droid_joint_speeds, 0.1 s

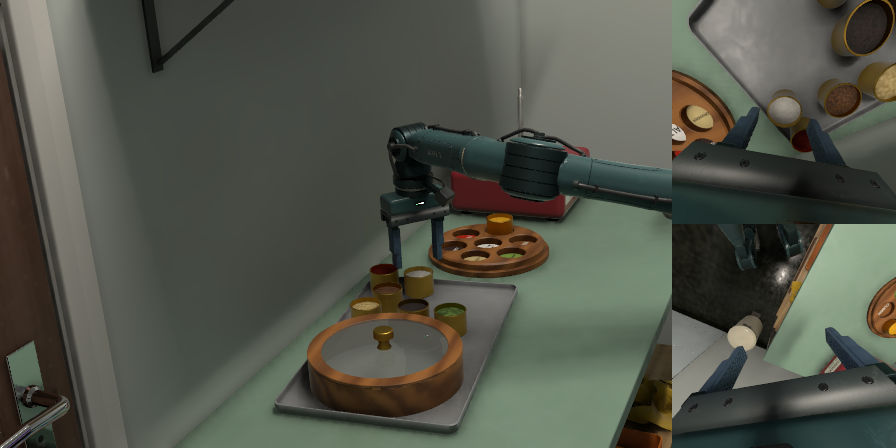R joints 137 3 -105 68 -43 98 -118, 415 31 290, 0 0 -100, 0 100 0, 110. L joints -25 107 15 70 108 -85 -7, 394 618 74, 1 0 -100, -13 99 0, 67. Torso joints 266. Base. Camera -1096 1052 705, 92 -18 -34, -22 -97 -8

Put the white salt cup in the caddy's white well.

[0.00, -0.01, 0.00, -0.01, 0.00, 0.00, 0.00, 0.00, -0.09, -0.05, -0.01, 0.02, -0.02, 0.11, 0.00, 0.39, 0.000, 0.000, 0.000, 0.00]
